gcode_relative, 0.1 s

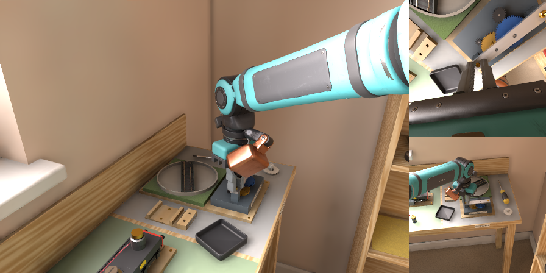R 509 -407 75, 0 0 -100, -51 -86 0, 15. Camera 338 214 494, 34 -84 -42, -93 -37 -1

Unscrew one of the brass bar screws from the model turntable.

G91 G1 X0.0 Y0.0 Z0.0 A0.0 B0.0 C9.4 S2.4
